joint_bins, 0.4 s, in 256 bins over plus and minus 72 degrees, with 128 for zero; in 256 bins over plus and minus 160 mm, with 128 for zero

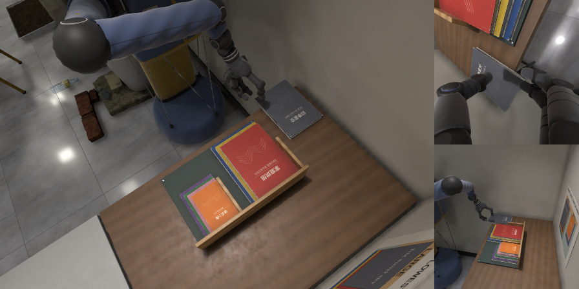R joints 117 14 -108 128 -67 -19 4, 653 104 94, 51 18 -84, -80 -27 -54, 56, tips 0 -40 176, 15 39 178, -15 39 178. Torso joints 532. Base. Camera 1161 -299 992, -41 16 -90, 55 83 -10

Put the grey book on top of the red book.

130 103 128 119 113 129 168 95 128 128 128 128 128 128 128 128 128 128 128 128 128
